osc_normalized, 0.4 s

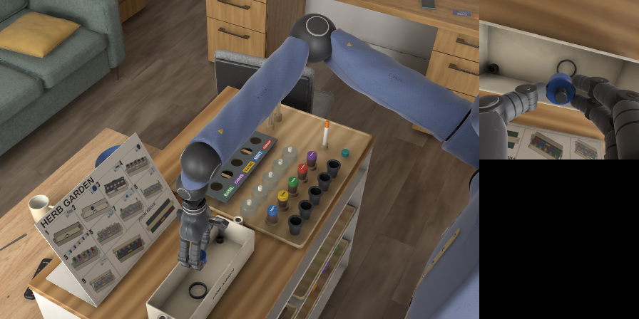R 716 165 159, -1 -1 -100, -18 98 -1, 32, tips 0 -28 176, 15 26 178, -15 27 178. Base. Camera 136 945 1407, 37 -63 -68, -86 -51 0

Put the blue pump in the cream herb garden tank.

[-0.003, -0.004, 0.003, 0.000, 0.000, 0.000, 0.77, 0.000, 0.000, 0.000, 0.000, 0.000, 0.000, 0.000, 0.000, 0.000, 0.012, 0.102, -0.005]
